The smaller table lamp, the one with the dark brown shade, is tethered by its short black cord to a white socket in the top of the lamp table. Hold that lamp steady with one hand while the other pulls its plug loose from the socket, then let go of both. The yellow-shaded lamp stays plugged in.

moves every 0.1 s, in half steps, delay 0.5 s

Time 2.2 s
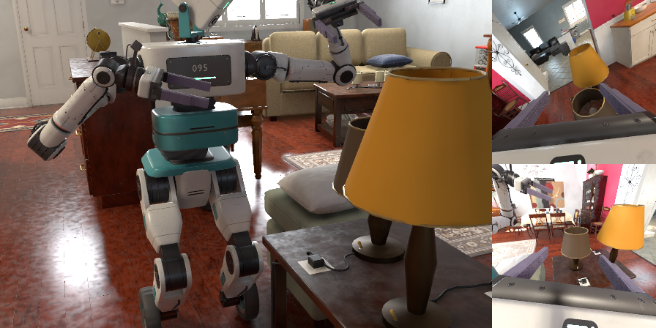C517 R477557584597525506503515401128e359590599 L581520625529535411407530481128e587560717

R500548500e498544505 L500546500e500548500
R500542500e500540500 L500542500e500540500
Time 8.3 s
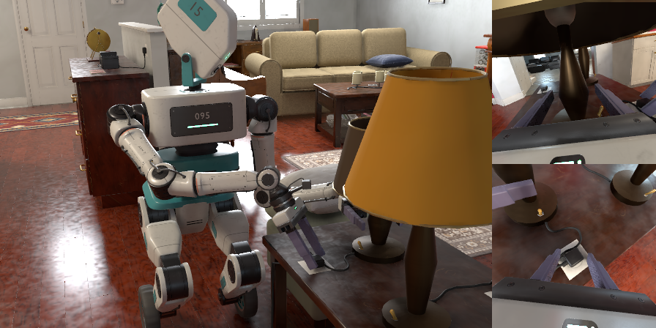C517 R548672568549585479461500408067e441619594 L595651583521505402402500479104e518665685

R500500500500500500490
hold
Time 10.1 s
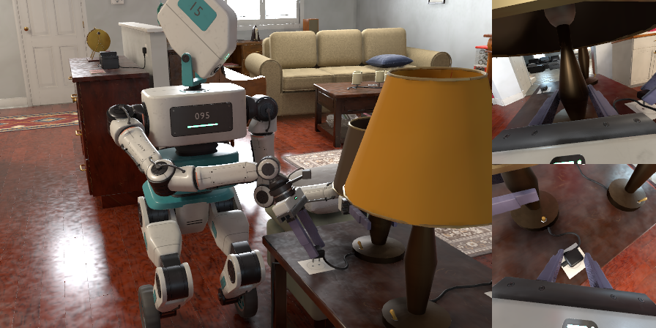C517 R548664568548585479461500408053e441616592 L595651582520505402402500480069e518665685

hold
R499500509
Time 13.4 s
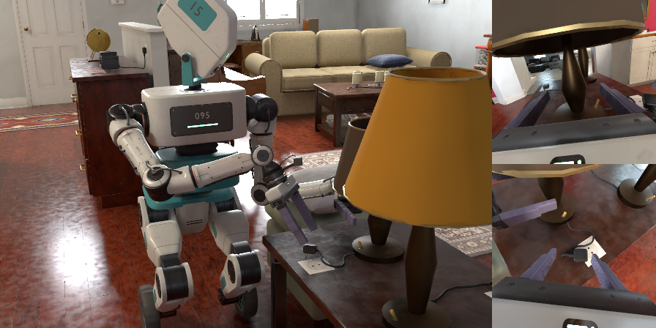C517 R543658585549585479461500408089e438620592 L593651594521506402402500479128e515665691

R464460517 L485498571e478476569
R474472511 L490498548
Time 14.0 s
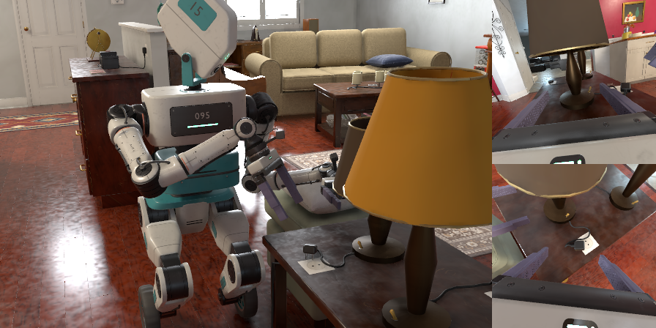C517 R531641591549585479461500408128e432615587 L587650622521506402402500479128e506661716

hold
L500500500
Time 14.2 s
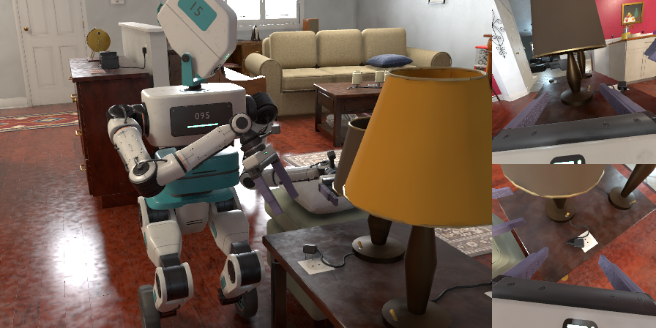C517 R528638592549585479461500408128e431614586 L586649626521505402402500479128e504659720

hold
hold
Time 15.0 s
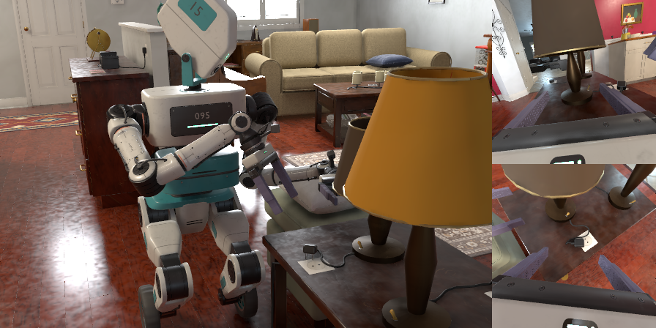C517 R528638592549585479461500408128e431614586 L586649626520505402402500480128e503659721

hold
hold
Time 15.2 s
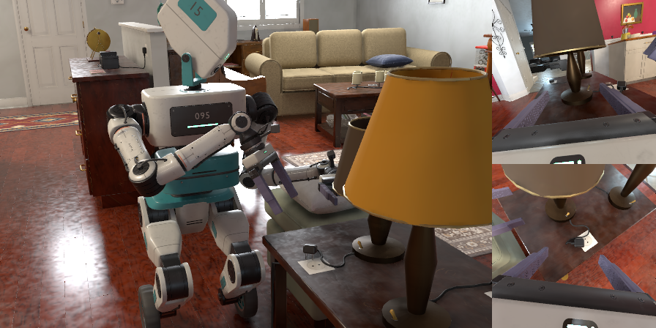C517 R528638592549585479461500408128e431614586 L586649626520505402402500480128e503659721

done
